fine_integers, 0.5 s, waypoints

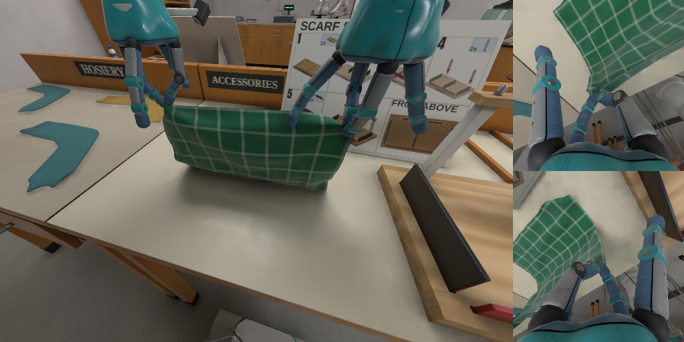R 393 -39 167, 1 -1 -100, -100 -10 -1, 0, tips 0 1 120, 83 0 119, 0 7 124, -76 0 122. L 392 242 171, -1 -1 -100, 22 -98 1, 0, tips 0 -1 120, 81 0 120, 0 -8 124, -76 0 122. Base. Head 16 43. Camera 156 23 278, 70 20 -68, 28 -96 0
39323,-3873,16737,23267,-21105,296,0,0,56,12047,8299,0,11884,0,744,12387,-7553,0,12173,39208,24223,17140,31163,3411,-159,0,0,-78,11966,8119,0,11988,0,-761,12354,-7573,0,12168,0,0,0,2792,7488

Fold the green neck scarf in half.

30288,-3969,8393,23302,-21068,218,52,0,2646,9649,8481,0,11737,0,-3416,7854,-7584,0,12143,30137,24079,8885,31163,3410,-204,0,0,-2507,9670,8525,0,11705,0,3258,7932,-7578,0,12163,-1,1,-5,2765,7475
